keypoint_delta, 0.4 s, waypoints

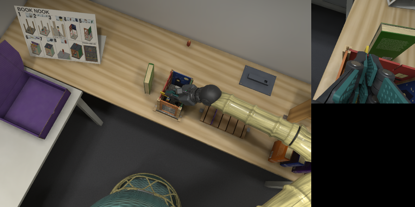R 74 1105 381, -62 73 27, 39 0 92, 3. Base. Camera 1332, 0 96 29, 100 0 0

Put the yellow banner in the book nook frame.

R500504500502500504498500496 B500500500
